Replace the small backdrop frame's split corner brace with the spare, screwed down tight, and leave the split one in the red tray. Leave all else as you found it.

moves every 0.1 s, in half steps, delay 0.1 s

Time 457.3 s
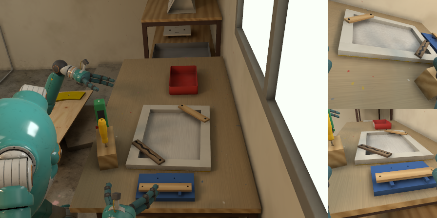C532 R467682436522510597598496479126t500425646i512574647m488574647e394722378 L422676594589527463470473408126t500575645i512426647m488426647e333725608

hold
R500496500 L500494500
R500484500e504492506 L498482500500500498500e498486500
R500468500e507480511 L500464500500500496500e429424513
R500456500500500498500e507468509 L500460500500500500500e394384519
R498448500e508460505 L498454500e439404518
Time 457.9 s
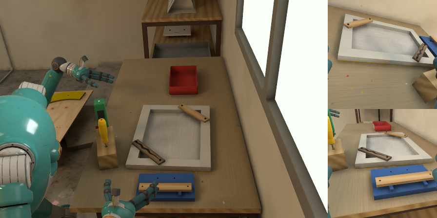C532 R467675436522510597598495479126t500425646i512574647m488574647e396717379 L422670594589527463470474408126t500575645i512426647m488426647e321710611

R500446500e508458503 L500448500e493444510
R502450500500500500500e506458504 L502450500500500498500e508462503
R500452500e504458504 L500452500e508464501
R498456500e500458506 L498456500e506464500
R498458500e498458506 L498458500e504462498
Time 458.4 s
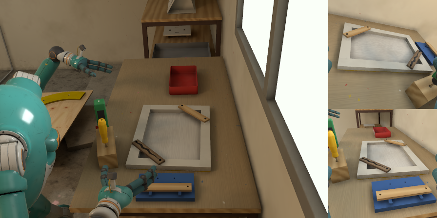C532 R467661436522509597598494479126t500425646i512574647m488574647e397706380 L421656594589526463470474408126t500575645i512426647m488426647e321698612

R500458500500500498500e498458506 L498458500e502462498
R500456498e498456506 L500456500e502460498
R500458498e496454506 L500458500e502460498
R500460500e494454506 L500460500e500460496
R500470500500500502500e489456507 L502470502e499464492
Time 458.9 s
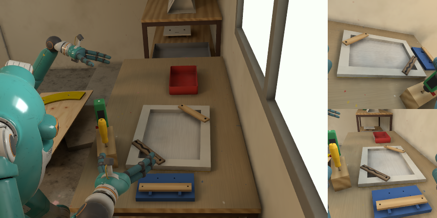C532 R467650435522509597597493479126t500425646i512574647m488574647e396694382 L421645594589526463470474408126t500575645i512426647m488426647e322687612

R502484500500500504500e487464507 L502482500500500502500e495470490
R502502500e490480503 L502500500500500504500e494484494
R502506500
hold
R500494500500500500500 L500494500
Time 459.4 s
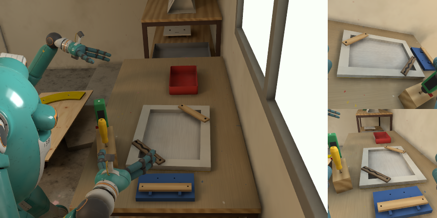C532 R467649436522510597598496479126t500425646i512574647m488574647e394689383 L422643594589527463470473408126t500575645i512426647m488426647e321683610

hold
hold
hold
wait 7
L517500483514506507500t500497500i500504500m500504500
L537500464527512514500t500488500i500512500m500512500
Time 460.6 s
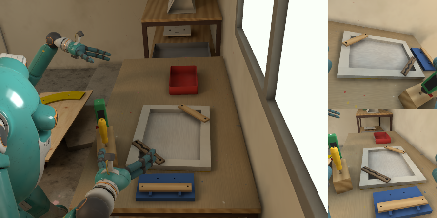C532 R467649436521510597598496479126t500425646i512574647m488574647e395689383 L422643594589528463470474408126t500575645i512426647m488426647e322681613

L554500450537516519500t500488500i500512500m500512500
L560502442541520521500t500490500i500511500m500511500
L562500438545522523500t500493500i500511500m500511500
L558500440545522523500t500494500i500511500m500511500
L544500449535518520500t500494500i500510500m500510500
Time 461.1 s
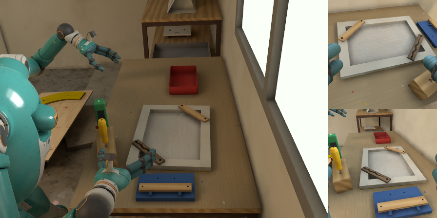C532 R467649436522510597598496479126t500425646i512574647m488574647e395689383 L436644579574557464456500410098t500560646i512444647m488444647e343649632

L529502460527516516500t500494500i500504500m500504500
L521502463523516514500t500493500i500503500m500503500
L518500467521514513500t500498500i500505500m500505500
L514500467519514513500t500502500i500501500m500501500e565458494
L508502465517514513500t500497500e583504490
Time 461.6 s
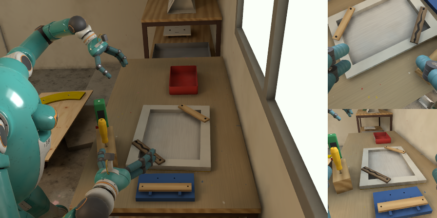C532 R467648436522510597598496479126t500425646i512574647m488574647e395689383 L443646569559575471442514420082t500552646i512453647m488453647e358624634

L507502462517516513500t500487500i500508500m500508500e593520484
L503502454521520517500t500496500i500499500m500499500e608514473
L496504438526528524500t500492500i500506500m500506500e627504459
L485504427530534528500t500504500i500496500m500496500
L473504422530536530500t500503499
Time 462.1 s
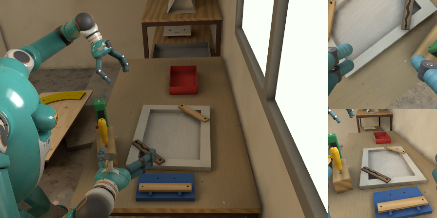C532 R467649436522510597598496479126t500425646i512574647m488574647e395689383 L443647556539589478424517437071t500545646i512456647m488456647e389627625

L465502423528538530500e599458433
L459504423526538530500e581440433
L459506427524534530500t500501500e569436431
L463510433522532528500e559442430
L473514452517524519500e538452446
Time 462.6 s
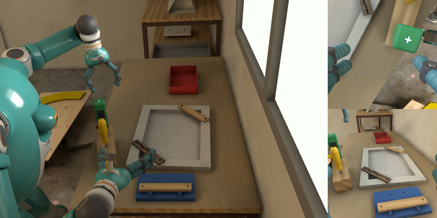C532 R467649436521510597598496479126t500425646i512574647m488574647e395689383 L433649538510599492406507467079t500549645i512452647m488452647e408616610

L488530475507512511500e514474477
L494530494502504504500e500490496
L498514500e496496504
L500504500
hold
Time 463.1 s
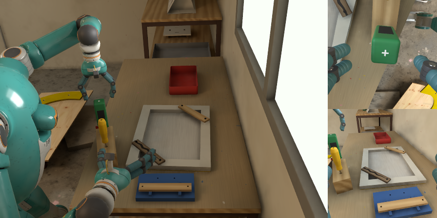C532 R467648436522510597598496479126t500425646i512574647m488574647e395689383 L429654532500600500402500478080t500549646i512452647m488452647e412609603

hold
L498524500500504500500t500495500i500508500m500508500
L496550500500506500500i500510500m500510500
L496562498i500504500m500504500
L498558498500504500500t500497500i500504500m500504500
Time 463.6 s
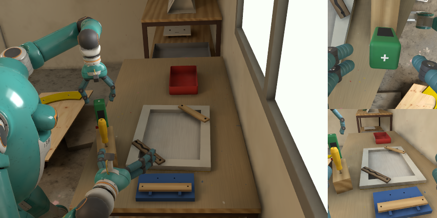C532 R467649436522510597598496479126t500425646i512574647m488574647e394689383 L429661532500600500402500481069t500545646i512459647m488459647e413614604

L498558500
L498556500t500496500
L500548500t500497500i500502500m500502500
L502538500t500487498i500510498m500510498
L500520500t500496499i500503499m500503499
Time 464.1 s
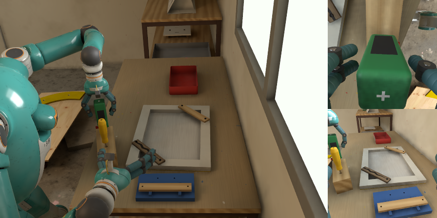C532 R467648436522510597598496479126t500425646i512574647m488574647e394689383 L428674531500600500402500482063t500541646i512461647m488461647e413621605

L500508500t500501500i500498500m500498500
Lt500504501
Lt500496501i500504501m500504501
Lt500495500i500505500m500505500
Lt500495500i500505500m500505500
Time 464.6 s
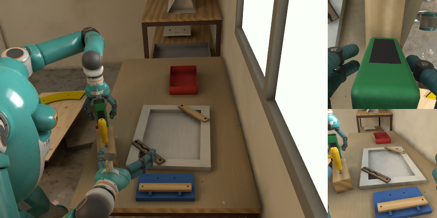C532 R467648436522510597598496479126t500425646i512574647m488574647e394689383 L428677531500600500402500482057t500537645i512464647m488464647e413623605

Lt500495500i500505500m500505500
Lt500495500i500505500m500505500
Lt500495500i500505500m500505500
Lt500495500i500505500m500505500
Lt500500501i500505500m500505500
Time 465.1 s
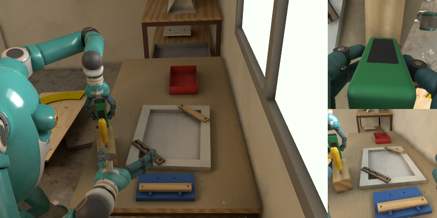C532 R467648436522510597598496479126t500425646i512574647m488574647e394689383 L428677531500600500402500482041t500529645i512472647m488472647e413623605

Lt500493498i500505498m500505498
Lt500479492i500515495m500515495
Lt500466484i500524491m500524491
Lt500465483i500526490m500526490
Lt500465484i500528490m500528490
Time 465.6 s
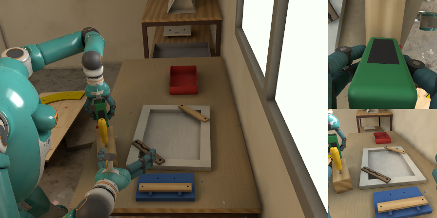C532 R467648436522510597598496479126t500425646i512574647m488574647e394689383 L429677531500600500402500482035t500526644i512474646m488474646e413623605

Lt500466484
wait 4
L500496500
hold
hold
hold
R500502534494500502500t500508500i500492500m500492500 L498474500
